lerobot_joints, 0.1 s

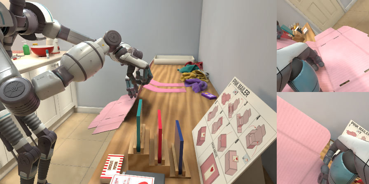R joints 70 32 -44 107 25 -90 49, 787 -124 180, 8 0 -100, 99 -7 8, 0, tips 27 54 130, 27 74 136, 9 56 78. L joints 77 46 -64 96 91 -58 -62, 715 119 58, 23 -6 -97, 9 100 -4, 82, tips 21 -6 154, 30 -110 154, 6 -108 154. Torso joints 479. Base. Camera 935 -1097 476, -15 94 -32, 99 16 -1
{"right_j1.pos": 70.1, "right_j2.pos": 31.7, "right_j3.pos": -44.1, "right_j4.pos": 106.9, "right_j5.pos": 24.6, "right_j6.pos": -90.0, "right_j7.pos": 49.4, "right_grip.pos": 0, "right_thumb_x.pos": 26.8, "right_thumb_y.pos": 54.1, "right_thumb_z.pos": 129.6, "right_index_x.pos": 27.4, "right_index_y.pos": 74.2, "right_index_z.pos": 136.4, "right_middle_x.pos": 8.6, "right_middle_y.pos": 56.1, "right_middle_z.pos": 78.2, "left_j1.pos": 76.6, "left_j2.pos": 45.6, "left_j3.pos": -64.1, "left_j4.pos": 95.9, "left_j5.pos": 91.3, "left_j6.pos": -57.7, "left_j7.pos": -62.2, "left_grip.pos": 69, "left_thumb_x.pos": 21.2, "left_thumb_y.pos": -6.3, "left_thumb_z.pos": 153.5, "left_index_x.pos": 30.3, "left_index_y.pos": -109.8, "left_index_z.pos": 154.3, "left_middle_x.pos": 6.2, "left_middle_y.pos": -108.3, "left_middle_z.pos": 153.8, "t1.pos": 479.0, "forward.pos": 0.0, "left.pos": 0.0, "turn_left.pos": 0.0}

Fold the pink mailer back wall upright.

{"right_j1.pos": 70.0, "right_j2.pos": 31.7, "right_j3.pos": -44.0, "right_j4.pos": 107.1, "right_j5.pos": 24.5, "right_j6.pos": -89.8, "right_j7.pos": 49.5, "right_grip.pos": 0, "right_thumb_x.pos": 30.9, "right_thumb_y.pos": 64.8, "right_thumb_z.pos": 124.3, "right_index_x.pos": 29.0, "right_index_y.pos": 61.6, "right_index_z.pos": 129.1, "right_middle_x.pos": 8.6, "right_middle_y.pos": 56.1, "right_middle_z.pos": 78.1, "left_j1.pos": 77.2, "left_j2.pos": 40.8, "left_j3.pos": -65.2, "left_j4.pos": 91.8, "left_j5.pos": 89.1, "left_j6.pos": -56.9, "left_j7.pos": -61.6, "left_grip.pos": 70, "left_thumb_x.pos": 21.2, "left_thumb_y.pos": -6.2, "left_thumb_z.pos": 153.5, "left_index_x.pos": 30.3, "left_index_y.pos": -110.0, "left_index_z.pos": 154.3, "left_middle_x.pos": 5.9, "left_middle_y.pos": -109.8, "left_middle_z.pos": 154.4, "t1.pos": 478.9, "forward.pos": 0.0, "left.pos": 0.1, "turn_left.pos": 0.0}
